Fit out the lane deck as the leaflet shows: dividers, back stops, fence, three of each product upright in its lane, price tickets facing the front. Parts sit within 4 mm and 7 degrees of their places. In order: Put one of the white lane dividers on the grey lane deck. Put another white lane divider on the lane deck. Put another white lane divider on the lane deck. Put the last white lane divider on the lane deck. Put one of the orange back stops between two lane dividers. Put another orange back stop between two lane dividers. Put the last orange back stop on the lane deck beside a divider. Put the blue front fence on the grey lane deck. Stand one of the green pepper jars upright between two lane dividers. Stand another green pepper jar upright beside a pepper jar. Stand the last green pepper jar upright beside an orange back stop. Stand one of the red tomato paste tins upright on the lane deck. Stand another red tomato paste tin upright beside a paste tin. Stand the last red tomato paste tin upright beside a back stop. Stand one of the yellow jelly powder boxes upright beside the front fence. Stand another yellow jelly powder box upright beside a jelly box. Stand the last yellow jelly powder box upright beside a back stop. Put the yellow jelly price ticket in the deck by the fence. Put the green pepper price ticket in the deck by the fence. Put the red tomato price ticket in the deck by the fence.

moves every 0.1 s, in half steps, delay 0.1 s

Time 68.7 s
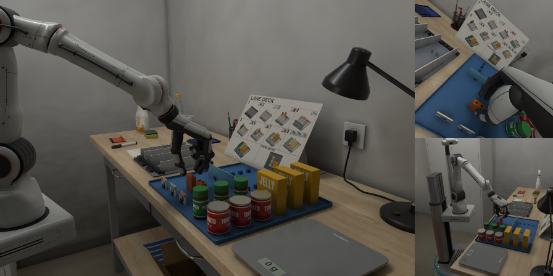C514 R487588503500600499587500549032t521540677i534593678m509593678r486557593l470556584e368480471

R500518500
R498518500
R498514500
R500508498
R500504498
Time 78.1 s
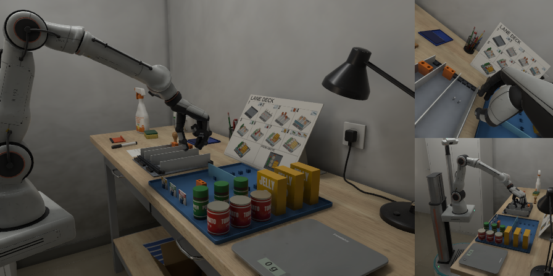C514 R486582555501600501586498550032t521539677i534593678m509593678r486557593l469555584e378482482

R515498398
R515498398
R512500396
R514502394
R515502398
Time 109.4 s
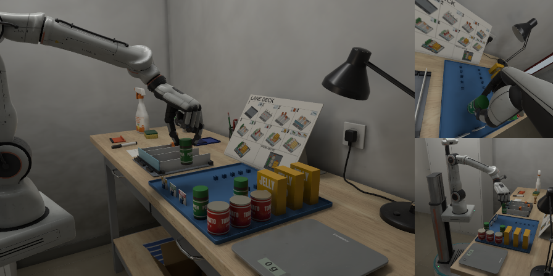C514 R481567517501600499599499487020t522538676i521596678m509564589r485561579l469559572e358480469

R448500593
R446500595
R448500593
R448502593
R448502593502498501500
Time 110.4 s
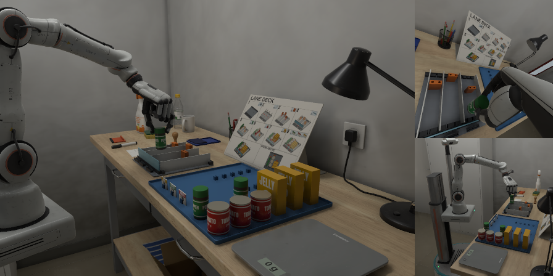C514 R452567570501600500599499488020t522538676i521596678m509564589r485561579l469559572e366480480

R450508586
R457510578
R464512566t500511497i502489498
R475518543
R485518522
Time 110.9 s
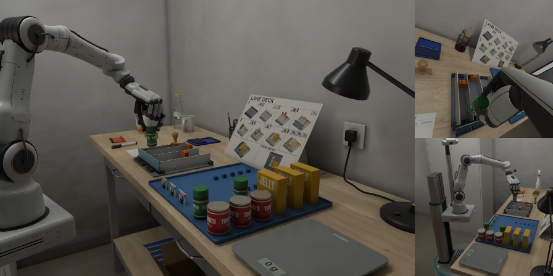C514 R440571591501600500599499488020t521538676i522596678m509564589r485561579l469559572e370484495

R496508507
R500500500
hold
hold
hold
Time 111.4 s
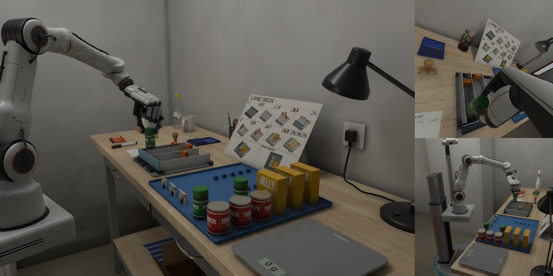C514 R439573594501600500599500488020t521538676i522596678m509564589r485561579l469559572e370485498

hold
R501496494
R503496493
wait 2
R498500499
R496502501
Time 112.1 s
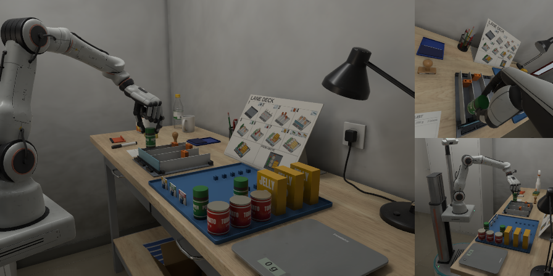C514 R439573593500600500599500488020t521538676i522596678m509564589r485561579l469559572e370485497

R496508499
R500514498
R501524496
R499530496
R497532497
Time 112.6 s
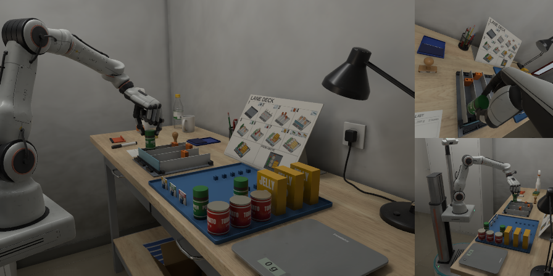C514 R439576594500600500599500488020t521538676i522596678m509564589r485561579l469559572e371485498

R497528497
R497520495
R497514495
R497510497
R499510496
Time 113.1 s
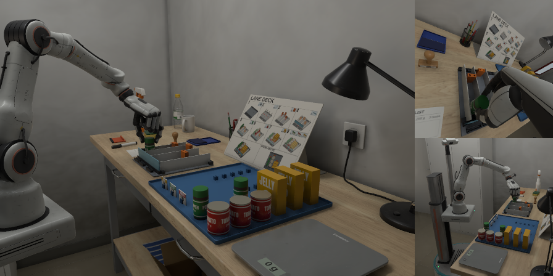C514 R438584593500600500599500488020t521538676i522596678m509564589r485561579l469559572e371485500

R499508496
R501506496
Rt502511498
hold
hold
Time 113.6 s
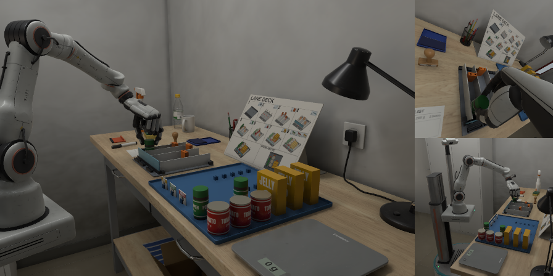C514 R438586593501600501599500488020t521538676i522596678m509564589r485561579l469559572e371486500

R500504498
Rt502508498i501492498
R499502496t500502500i500498500
Rt500499500i500501500
R500500498t500499500i500501500
Rt500498500i500502500
Rt500498500i500502500
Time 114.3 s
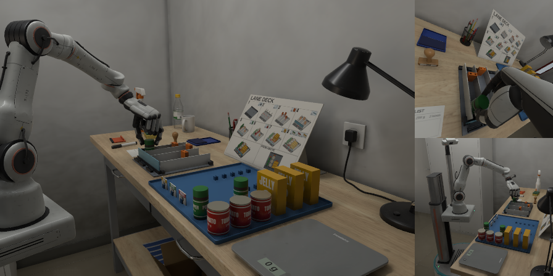C514 R438586593500600500599500488023t521536676i522598678m509564589r485561579l469559572e371486500

Rt500493500i500506500m500499503r500499502l500499502
R501494498t500493500i500506500m500499508r500498506l500498505
R501488496m500500510r500498505
R499474496m500500509r500498509l501498507
R503460493m500500508l501500505
R518452473500502500500m500499506r500499507l500501504
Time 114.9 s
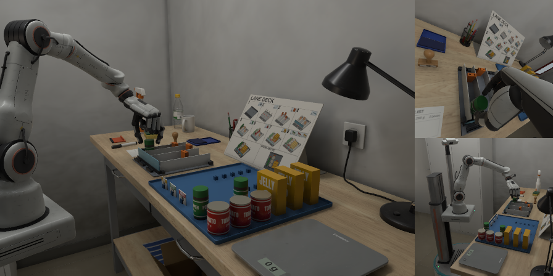C514 R438583593500600501599500488033t521529676i522604678m509563599r486558586l469557578e371485499

R536452450500506500500r500500503l501500502
R549464429500508500500r500500503l501500502
R558478416500508500500
R563488411500508500500l500499502
R561490411500508500500
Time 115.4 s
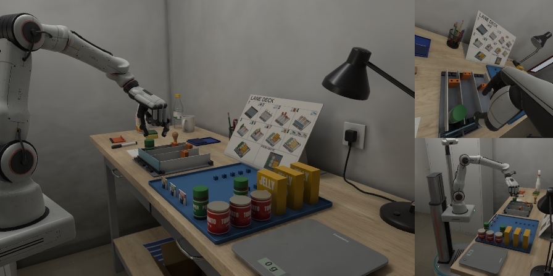C514 R448573579500600501599500483033t521529676i522605678m509562605r486557593l469557583e370482489

R563492409498508499500
R561492411498508499500l501499501
R562496413498510499500
R563496411498510499500
R561498411500508498500
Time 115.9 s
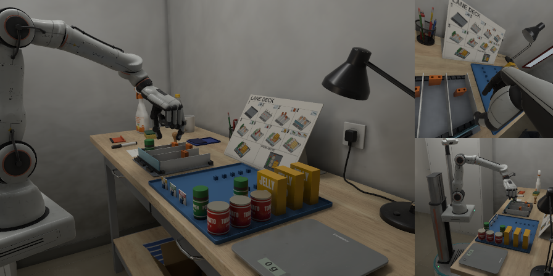C514 R465572555500600501597500476033t521529676i522605678m509562605r486557594l470555585e369481480

R561496411500508498500
R562496413498510499500
R563500411498510499500
R563500411498508499500
R560500414500508498500
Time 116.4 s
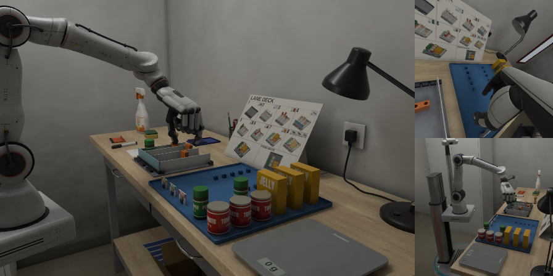C514 R483571530499600500595501468033t521529676i522605678m509562605r486557594l470555585e370480477

R562500413499510496500
R562500415497510497500
R562502415498508499500
R563504411498508499500
R560504414499508496500
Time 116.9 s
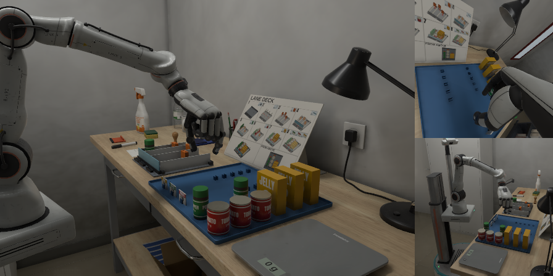C514 R500572507499600500592501461033t521529676i522605678m509562605r486557594l470555585e376481476

R560504416499510496500
R562508413498510499500
R559510418498508499500
R552514426499508496500
R545516438499506496500
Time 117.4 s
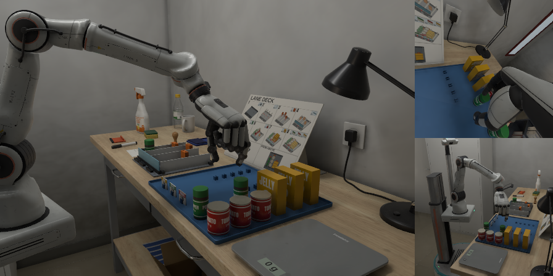C514 R517574483499600500589501454033t521529676i522605678m509562605r486557594l470555585e387484475

R531520456498504499500
R519520475498504499500
R508512492
R501502498
hold
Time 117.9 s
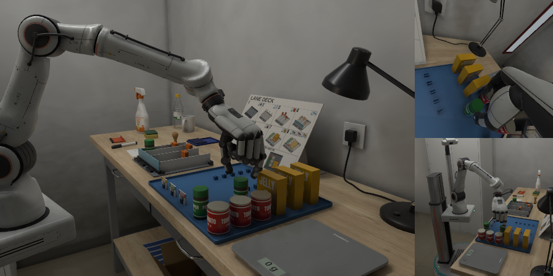C514 R525579472499600499587500450033t521529676i522605678m509562605r486557594l470555585e395487474

hold
hold
hold
R497498503
R497498505
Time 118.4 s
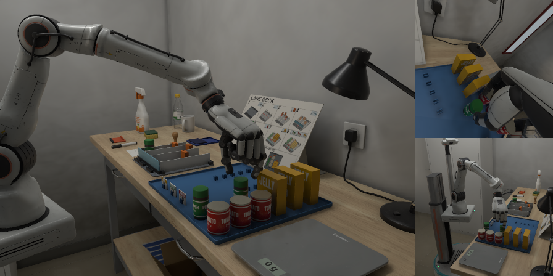C514 R525579472500600499587500450033t521529676i522605678m509562605r486557594l470555585e395487474

hold
hold
hold
R496506499
R496514499
R496518499
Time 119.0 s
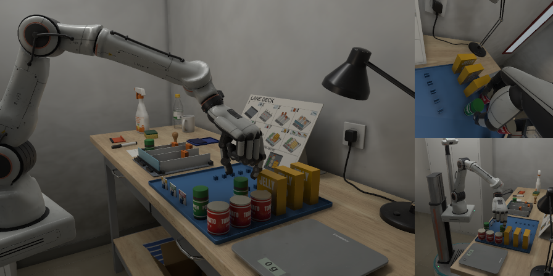C514 R525580472500600499587500450033t521529676i522605678m509562605r486557594l470555585e395487474

R498520499
R498520499
R498520500
R498516500
R498510500
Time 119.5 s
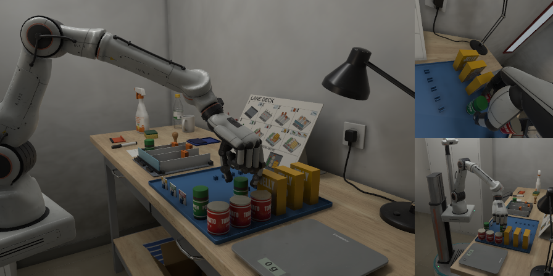C514 R524586472500600499587500450033t521529676i522605678m509562605r486557594l470555585e396487474

R498504499
hold
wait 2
Rt501504500i500495500
hold
Rt500504500i499495500
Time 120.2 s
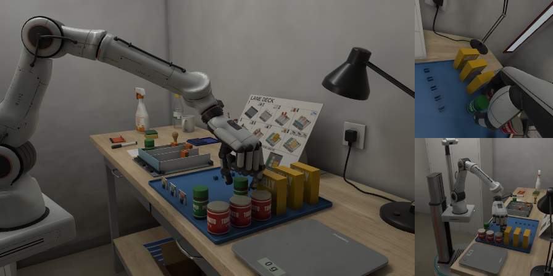C514 R524587472500600499587500450030t521530676i522602678m509562605r486557594l470555585e397487474

R498498500t500503500i500495500
Rt500503500i500495500
Rt500503500i500494500
Rt500503500i500495500
Rt500504500i500498500
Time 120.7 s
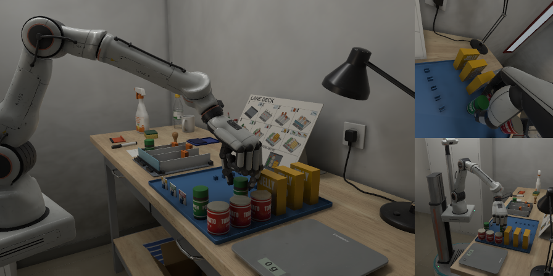C514 R525587472500600499587500450023t522535676i522595678m509562605r486557594l470555585e397487474

Rt500502500i500496499r500500499l500500499
Rt500507499i501492498m500500497r500500496l500501497
Rt501511497i502487496m500500495l501501496
Rt501512497r500500496l501501496
R498488500t501513497i501487497m500500495r500500496l501501496
R498470500i501488498m500500496r500500496
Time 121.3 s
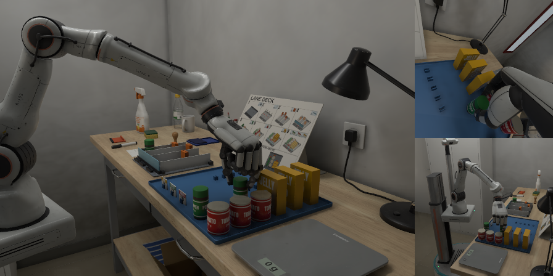C514 R525587472500600499587500450021t521535676i522593678m509562600r486557590l470556581e397487474

R494448508m500500496r500501496l501501497
R485432522m500500496r500501496l500501497
R473430543500498500500m500500496r500501496l500501497
R459438563m500500496r500501496l500501497
R451454578m500500496r500501497l500501497
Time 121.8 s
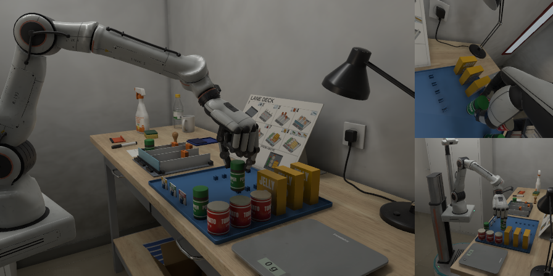C514 R522573477501600499587499450021t521536676i522593678m510562594r486558584l469558576e391485475

R448466584
R445476589m500502498r499502498
R445482589
R444486592
R445488589
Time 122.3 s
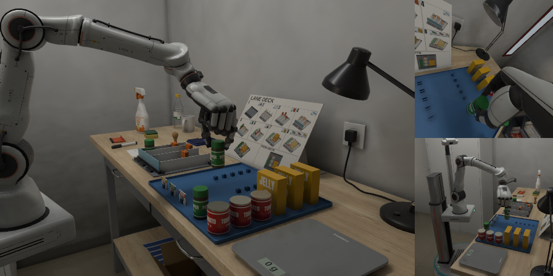C514 R508565500501600499587498451021t521536676i522593678m510564589r486560580l469559573e380482478

R443490590
R445494589
R446498591
R445500589
R445500589
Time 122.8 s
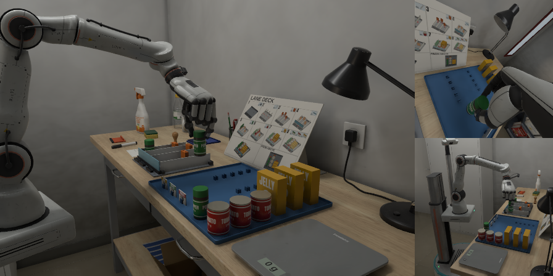C514 R493562525501600499587498451021t521536676i522593678m510564589r486560580l469559573e376482481

R445500589
R446500591
R447500589
R446500591
R443502590
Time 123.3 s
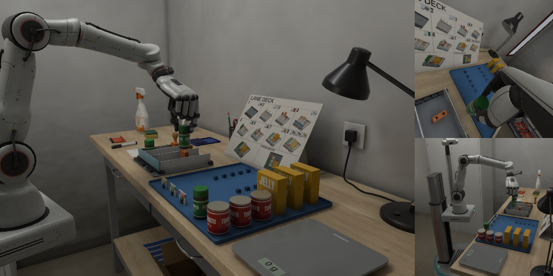C514 R478562550501600499587499451021t521536676i522593678m510564589r486560580l469559573e377483488

R445502589
R445502589
R447502589502500501500
R445502589
R445504589
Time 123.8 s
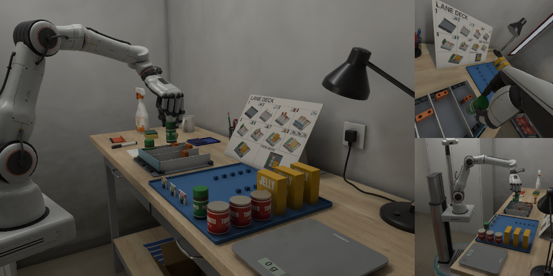C514 R463563575501600499587499450021t521536676i522593678m510564589r486560580l469559573e378487500

R449506586
R453514577
R464526556
R481534531
R493538512
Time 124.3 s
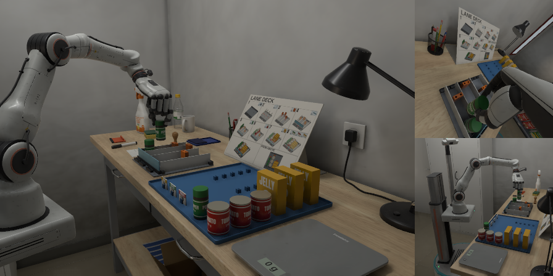C514 R449567598501600499587499450021t521536676i522593678m510564589r486560580l469559573e378494515

R500528498
hold
R501500496
hold
hold
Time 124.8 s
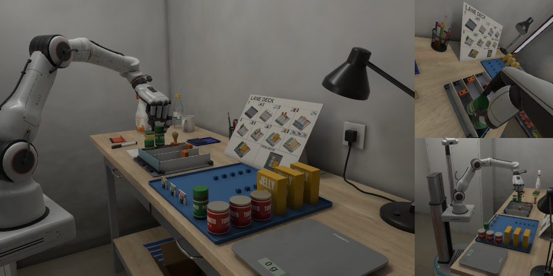C514 R448573599500600500587500450021t521536676i522593678m510564589r486560580l469559573e379495516

hold
hold
R501496494
R503496493
hold
hold
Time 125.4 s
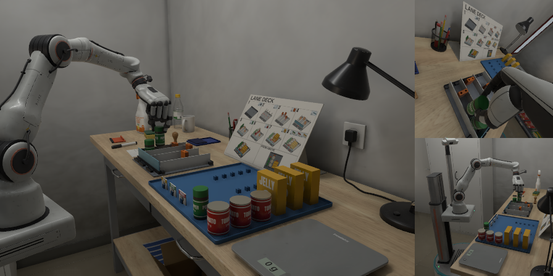C514 R449573599500600500587500450021t521536676i522593678m510564589r486560580l469559573e379495516

hold
R501500496
R503504493498500500500
R501508494
R499514496
R499522496
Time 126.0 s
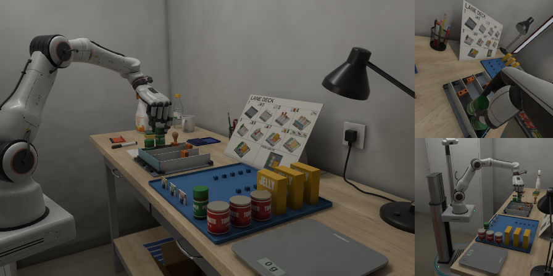C514 R449574598500600499587500450021t521536676i522593678m510564589r486560580l469559573e379495516

R499528496
R497530495
R494530493
R494522493
R495514495
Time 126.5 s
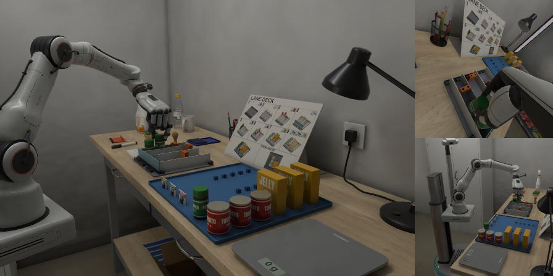C514 R448582598500600499587500450021t521536676i522593678m510564589r486560580l469559573e379495517

R497508497
R497508497
R499508496
R501506496
hold
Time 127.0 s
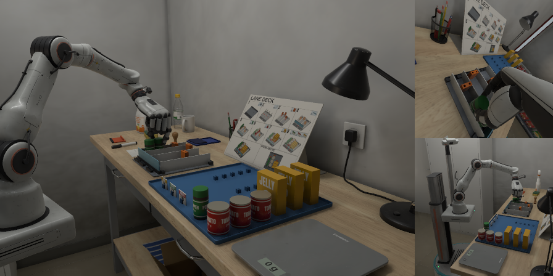C514 R448586598500600499587500450021t521536676i522593678m510564589r486560580l469559573e379496517

hold
Rt502510499i501491498r500501499
Rt500503499i500497499
R500500498t500499500i500501500r500499500
Rt500499500i500501500r500499500
Rt500498500i500502500
R501496496t500498500i500502500
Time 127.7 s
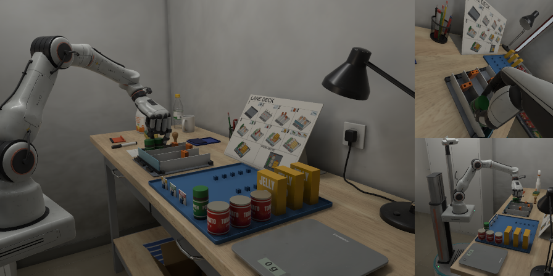C514 R448586598500600499587500450024t521534676i521594678m510564589r486560580l469559572e379496517

R501494496t500494500i500507500m500499502r500500502l500499502
R499490496t500493500i500510500m500499508r500499502
R500474498i500508500m499497511r500498508l501498507
R501456496t500499500m499498510r500499506l501499505
R506440482m499500507r500499505
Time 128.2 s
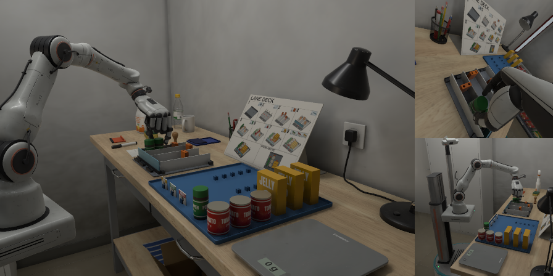C514 R448584598500600499587500450035t521527676i521604678m509562597r486558583l469558575e379495517

R512434462t500502500m500500503r500500503l501498504
R523446431m500501503r500500503l501498504
R531468404r500500503l501498504
R534484393r500500503l500500503
R535488395m500500501r500500503
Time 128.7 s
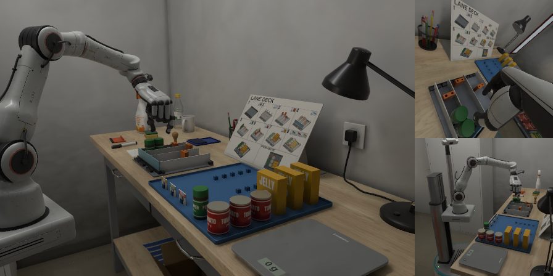C514 R452570584500600500587500451034t521528676i521605678m509562604r486558591l470555583e377488504

R537492395
R534492393
R534494391
R536494391
R536496393
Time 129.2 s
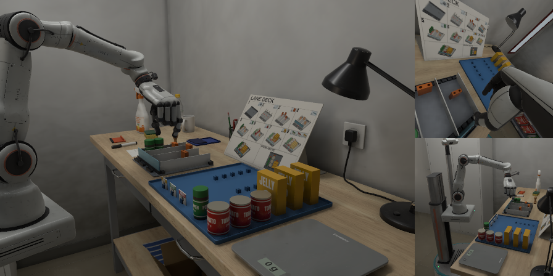C514 R462568555500600500587500451034t521528676i521605678m509562605r486558593l469555585e371482485

R535498395
R534498393
R534498393
R536498393
R535500395
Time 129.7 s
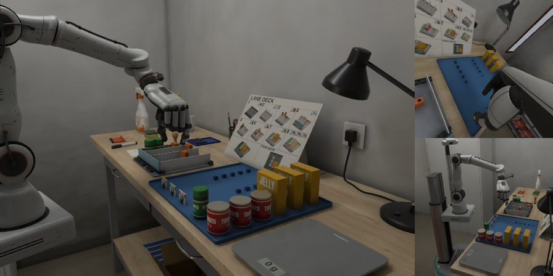C514 R472568526499600500587501451034t521528676i521605678m509562605r486558593l469555585e364480473

R536500393
R537502395
R535504397
R535504397
R535506395500500498500
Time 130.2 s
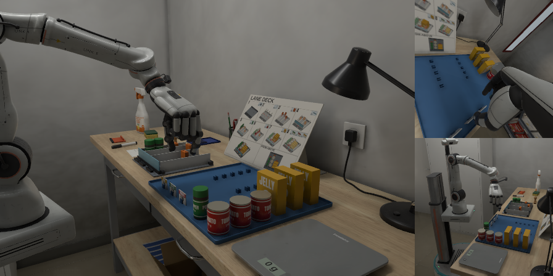C514 R482569497499600500587501451034t521528676i521605678m509562605r486558593l469555585e359480469

R536508393
R535512395
R534516401497502497500
R532522408
R527526424
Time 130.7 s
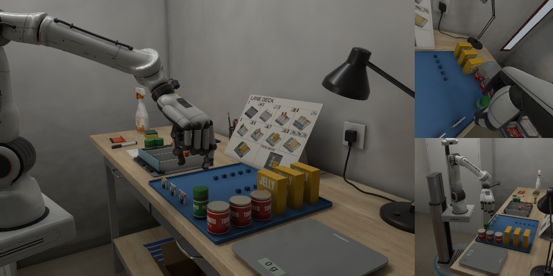C514 R491572468499600500587501451034t521528676i521605678m509562605r486558593l469555585e362480470

R520530446
R512530471
R505520488
R501506498
hold
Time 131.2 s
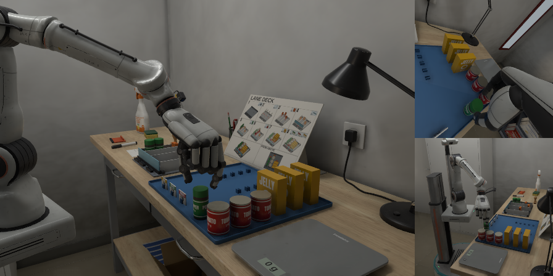C514 R496579455500600500587500451034t521528676i521605678m509562605r486558593l469555585e368480470

hold
hold
hold
R499498502
R499500504
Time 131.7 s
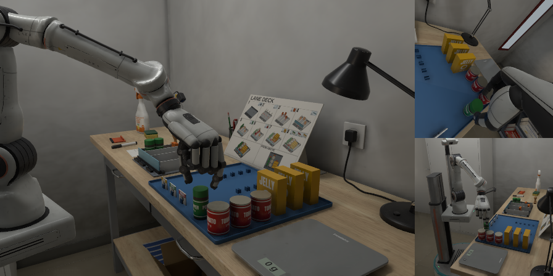C514 R496579455500600499587499450034t521528676i521605678m509562605r486558593l469555585e368480470

R499500502
hold
hold
R498504500
R496510501
R498516500
